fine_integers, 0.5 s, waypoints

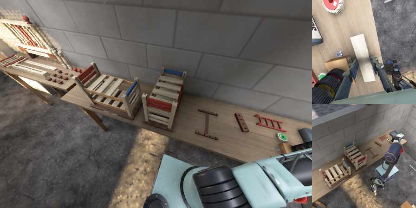R 343 -598 25, 11 0 -99, -99 -2 -11, 43. Base. Camera -10 161 714, 57 21 -80, 35 -94 0
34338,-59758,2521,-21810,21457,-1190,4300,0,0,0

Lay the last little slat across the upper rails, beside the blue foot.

34391,-59715,8815,-21816,21459,-1185,3326,0,12,0
